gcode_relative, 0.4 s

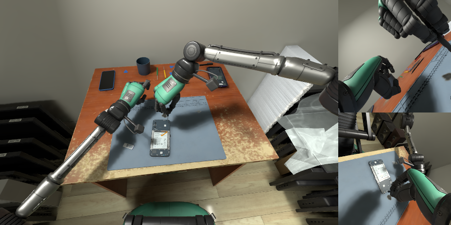R 468 4 847, 10 -2 -99, -52 85 -7, 0, tips 13 38 125, 21 48 122, 4 53 122, -9 33 67, -19 34 62. L 590 99 824, 73 -26 -63, -52 38 -76, 10, tips 17 -29 107, 18 -65 108, 6 -43 74, -10 -40 66, -21 -40 60. Base. Head 0 44. Camera 148 0 1259, 60 0 -80, 0 -100 0

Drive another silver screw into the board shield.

T1 G91 G1 X0.3 Y-0.5 Z3.4 A0.0 B0.0 C6.7 S0.4
T2 G91 G1 X0.0 Y0.0 Z0.0 A0.0 B0.0 C0.0 S10.3
